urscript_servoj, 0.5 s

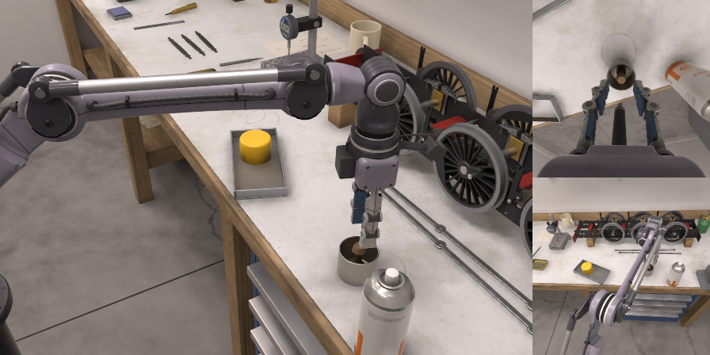R joints 22 51 90 0 90 0, 582 -241 103, 0 0 -100, -38 -93 0, 42. Camera 179 -702 654, 37 70 -61, 88 -47 -2
servoj([0.3921, 0.8843, 1.5643, -0.0002, 1.5672, -0.0030])
rq_move(154)

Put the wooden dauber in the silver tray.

servoj([0.3935, 0.8798, 1.6652, -0.0003, 1.5674, -0.0044])
